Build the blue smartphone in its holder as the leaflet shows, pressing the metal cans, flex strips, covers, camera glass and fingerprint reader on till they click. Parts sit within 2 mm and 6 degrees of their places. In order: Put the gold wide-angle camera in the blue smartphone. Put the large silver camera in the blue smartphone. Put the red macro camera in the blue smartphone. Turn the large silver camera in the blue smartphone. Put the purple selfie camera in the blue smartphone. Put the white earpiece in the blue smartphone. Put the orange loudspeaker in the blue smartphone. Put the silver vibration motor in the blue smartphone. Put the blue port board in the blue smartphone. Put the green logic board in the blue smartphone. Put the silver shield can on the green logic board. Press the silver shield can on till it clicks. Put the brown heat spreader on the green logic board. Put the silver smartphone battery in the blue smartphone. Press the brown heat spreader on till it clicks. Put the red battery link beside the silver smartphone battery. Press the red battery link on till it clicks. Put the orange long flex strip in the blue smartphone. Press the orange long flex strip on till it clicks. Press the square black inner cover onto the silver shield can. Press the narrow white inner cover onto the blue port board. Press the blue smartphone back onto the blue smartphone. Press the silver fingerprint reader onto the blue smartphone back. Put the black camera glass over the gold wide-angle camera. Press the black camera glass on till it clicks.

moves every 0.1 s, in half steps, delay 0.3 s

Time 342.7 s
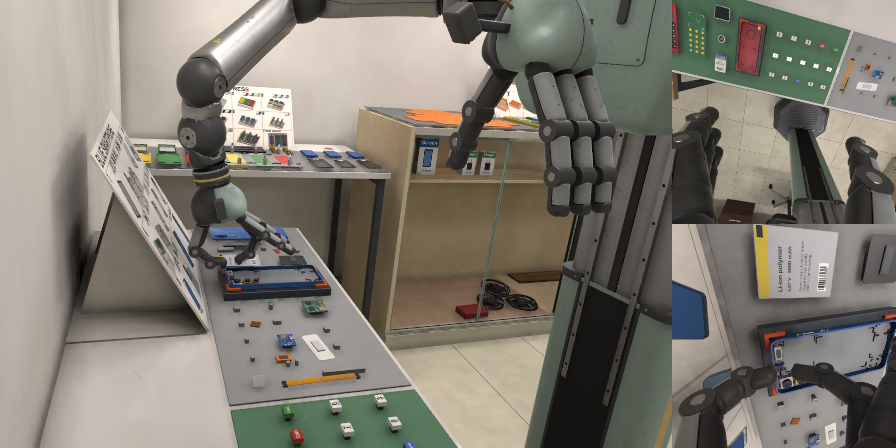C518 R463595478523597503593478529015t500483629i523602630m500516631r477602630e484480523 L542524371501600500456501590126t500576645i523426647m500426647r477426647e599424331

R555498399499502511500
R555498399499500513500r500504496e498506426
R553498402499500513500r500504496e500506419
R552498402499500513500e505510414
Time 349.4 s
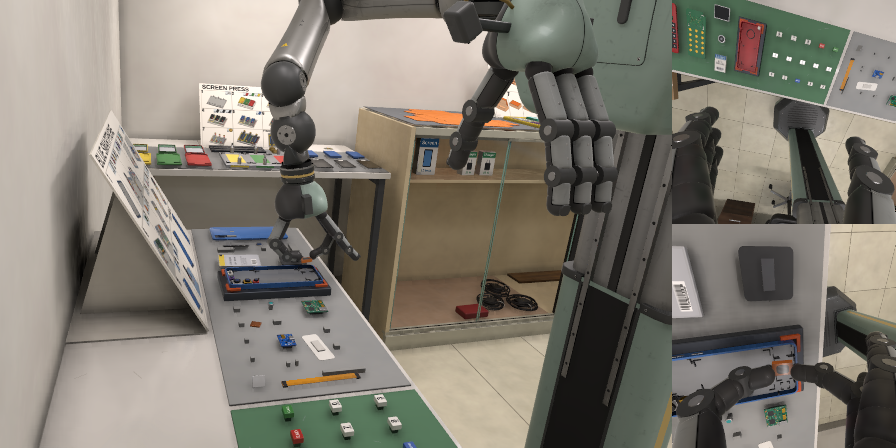C518 R495595492517598500594483529014t500482629i523587641m500514631r477586642e494480549 L542524371501600500456501590126t500576645i523426647m500426647r477426647e599424331

hold
hold
hold
hold
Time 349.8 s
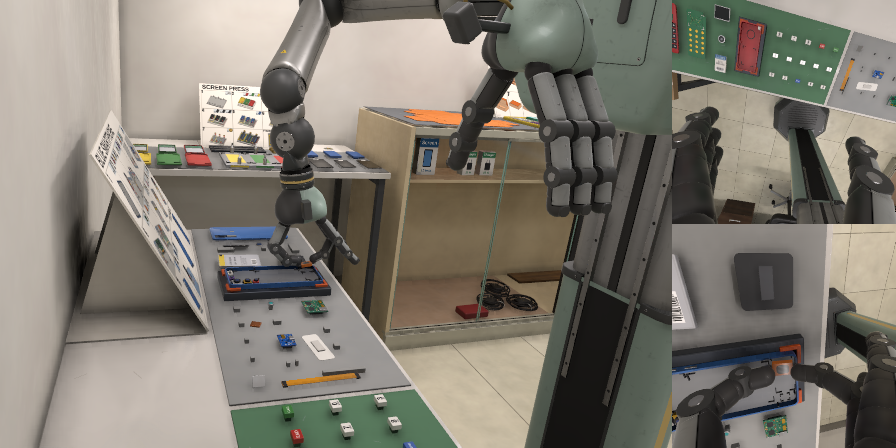C518 R495598493518598501594483529014t500482629i523587641m500514631r477586642e494481549 L542524371501600500456501590126t500576645i523426647m500426647r477426647e599424331

R501498498
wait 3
R502502501502500501500
R502506501
R502506500502500500500
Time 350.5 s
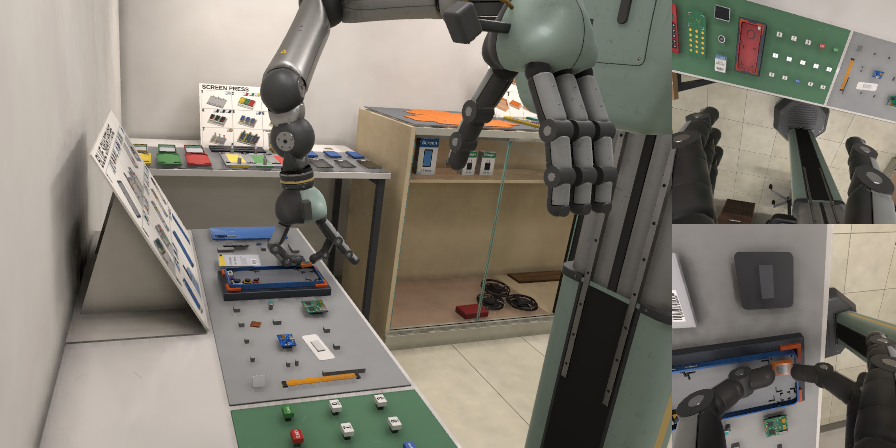C518 R495598493517598501594483529014t500482629i523587641m500514631r477586642e494481549 L542524371501600500456501590126t500576645i523426647m500426647r477426647e599424331

R502504500
hold
hold
hold
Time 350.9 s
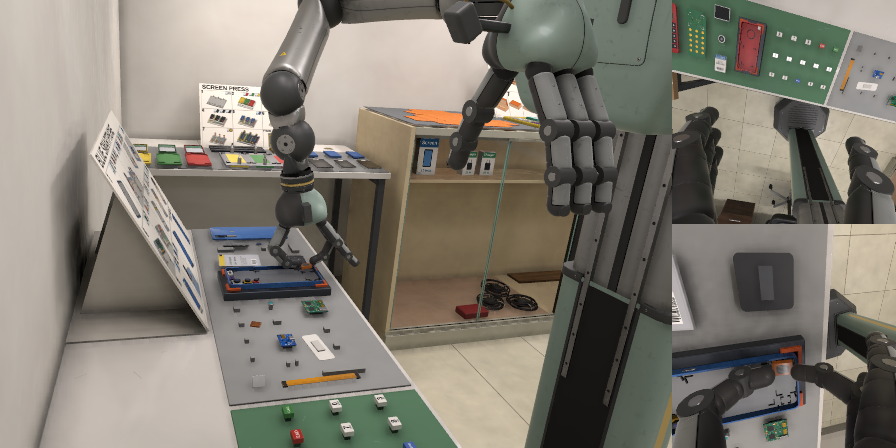C518 R495599493517598502594483529014t500482629i523587641m500514631r477586642e493482547 L542524371501600500456501590126t500576645i523426647m500426647r477426647e599424331

R502500500
Rt500503499m500496498r500504497
Rt500501499m500499499r500501499
Rt500499500m500501500r500501500
hold
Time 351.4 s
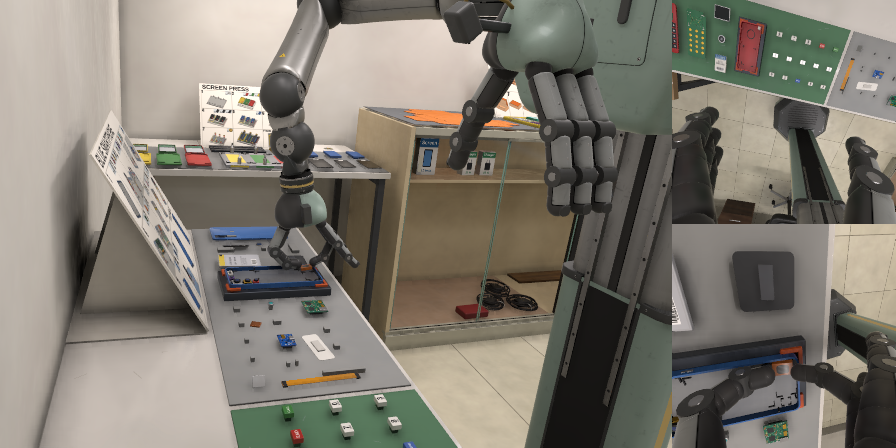C518 R495599493518598502594483529014t500482629i523587641m500514631r477586642e493482547 L542524371501600500456501590126t500576645i523426647m500426647r477426647e599424331

Rt500498500m500501500
Rt500497500i500506496m500504500r500508495
Rt500499500i500510493r500510493
Ri500512491
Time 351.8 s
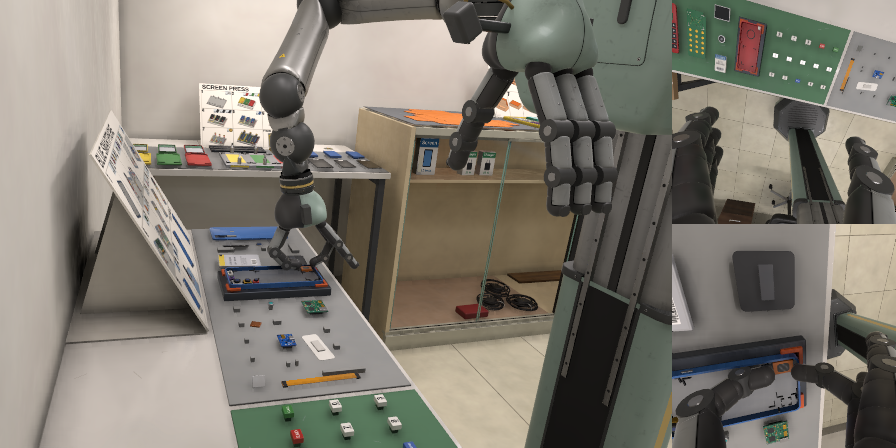C518 R495599493518598502594483529015t500482629i523587641m500515631r477586642e493482547 L542524371501600500456501590126t500576645i523426647m500426647r477426647e599424331

Ri500508494m500501500r500508494
Ri500505496r500507494
Ri500504496r500507494
Ri500504496
